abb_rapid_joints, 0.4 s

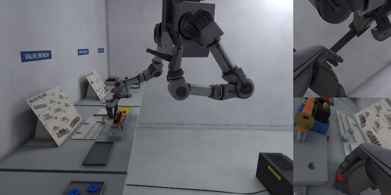R joints -11 38 79 76 -51 -68, 346 -459 16, 0 0 -100, 74 67 0, 10, tips 15 33 124, 21 58 125, 5 58 125, -11 40 62, -27 38 56. L joints -40 11 137 7 69 5, 244 277 573, 76 -17 62, 61 -13 -78, 96, tips 15 12 123, 26 -105 124, 5 -106 125, -16 -106 122, -40 -102 103. Torso joints 668. Base. Camera 519 1078 545, -27 -93 -24, -96 27 1
T_ROB_R: MoveAbsJ [-10.9,38.4,79.0,76.4,-50.7,-67.5], vmax, fine, tool0;
T_ROB_R: g_MoveTo 10.0;
T_ROB_R: Set_thumb [15.1,33.0,124.0];
T_ROB_R: Set_index [21.4,57.6,125.4];
T_ROB_R: Set_middle [5.0,58.3,125.4];
T_ROB_R: Set_ring [-11.4,40.4,61.6];
T_ROB_R: Set_little [-27.1,37.7,55.9];
T_ROB_L: MoveAbsJ [-40.1,11.4,137.4,7.4,68.9,4.6], vmax, fine, tool0;
T_ROB_L: g_MoveTo 96.0;
T_ROB_L: Set_thumb [15.0,12.0,123.1];
T_ROB_L: Set_index [25.9,-105.5,124.4];
T_ROB_L: Set_middle [5.0,-106.2,125.3];
T_ROB_L: Set_ring [-16.1,-106.3,121.7];
T_ROB_L: Set_little [-39.7,-102.1,103.2];
Set_torso [668.2];
Set_base [0.0,0.0,0.0];

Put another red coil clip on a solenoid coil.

T_ROB_R: MoveAbsJ [-11.7,39.2,80.6,76.5,-50.6,-66.3], vmax, fine, tool0;
T_ROB_R: g_MoveTo 0.0;
T_ROB_R: Set_thumb [16.0,43.9,121.0];
T_ROB_R: Set_index [21.4,51.8,123.6];
T_ROB_R: Set_middle [5.0,53.8,122.9];
T_ROB_R: Set_ring [-11.5,41.4,57.2];
T_ROB_R: Set_little [-27.2,38.8,53.0];
T_ROB_L: MoveAbsJ [-40.1,11.2,137.4,7.3,68.8,4.7], vmax, fine, tool0;
T_ROB_L: Set_thumb [15.0,11.9,123.1];
T_ROB_L: Set_index [25.9,-105.4,124.4];
Set_base [-0.1,0.0,0.0];
